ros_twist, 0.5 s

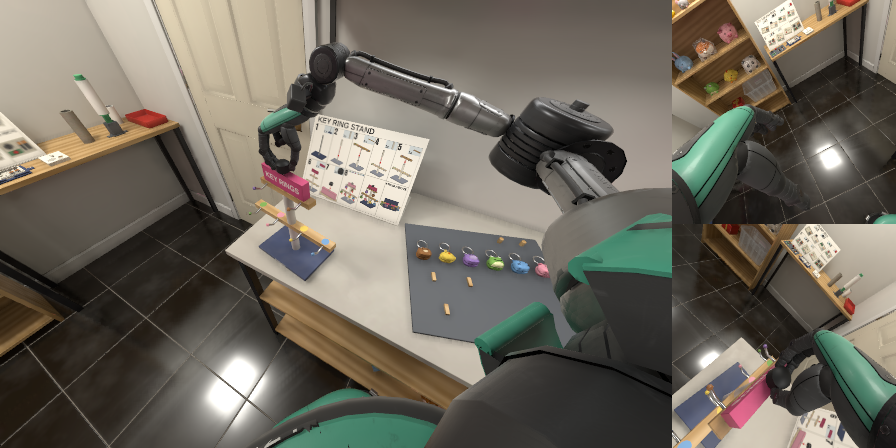R 552 -121 1110, 1 2 -100, 66 75 2, 22, tips 14 26 124, 23 65 125, 6 62 125, -10 43 56, -22 42 51. L 251 462 1277, 11 -17 -98, -82 -57 1, 96, tips 15 12 123, 21 -106 124, 4 -106 125, -13 -107 122, -28 -104 102. Base. Head -25 43. Camera 97 -36 1379, 63 -31 -71, -42 -91 2

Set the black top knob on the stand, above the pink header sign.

right_twist: {linear: {x: 0.000, y: -0.001, z: -0.001}, angular: {x: 0.00, y: 0.01, z: -1.91}}
right_gripper: {position: 0.008}
right_thumb: {thumb_x: 0.000, thumb_y: 0.000, thumb_z: 0.000}
right_index: {index_x: 0.000, index_y: 0.000, index_z: 0.000}
right_middle: {middle_x: 0.000, middle_y: 0.000, middle_z: 0.000}
right_ring: {ring_x: 0.000, ring_y: 0.000, ring_z: 0.000}
right_little: {little_x: 0.000, little_y: 0.000, little_z: 0.000}
left_twist: {linear: {x: 0.000, y: 0.000, z: 0.000}, angular: {x: 0.00, y: 0.00, z: 0.00}}
left_gripper: {position: 0.096}
left_thumb: {thumb_x: 0.000, thumb_y: 0.000, thumb_z: 0.000}
left_index: {index_x: 0.000, index_y: 0.000, index_z: 0.000}
left_middle: {middle_x: 0.000, middle_y: 0.000, middle_z: 0.000}
left_ring: {ring_x: 0.000, ring_y: 0.000, ring_z: 0.000}
left_little: {little_x: 0.000, little_y: 0.000, little_z: 0.000}
cmd_vel: {linear: {x: 0.000, y: 0.000}, angular: {z: 0.000}}
head: {pan: 0.00, tilt: 0.00}
